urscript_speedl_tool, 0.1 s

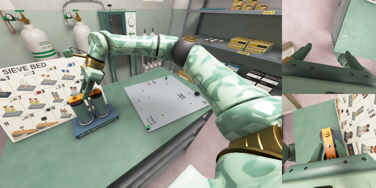R -235 271 324, -46 83 -32, -56 0 83, 40. L -514 227 -52, 0 100 0, 83 0 56, 110. Base. Head -34 40. Camera 458, 0 65 76, 100 0 0

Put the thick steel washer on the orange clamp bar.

speedl(in_tool([-0.009, -0.004, -0.054, -0.02, 0.00, 0.04]), a=5) # right
rq_move(162) # right
speedl(in_tool([0.000, 0.000, 0.000, 0.00, 0.00, 0.00]), a=5) # left
rq_move(0) # left
set_base([0.000, 0.000, 0.00])
set_head([0.00, 0.00])
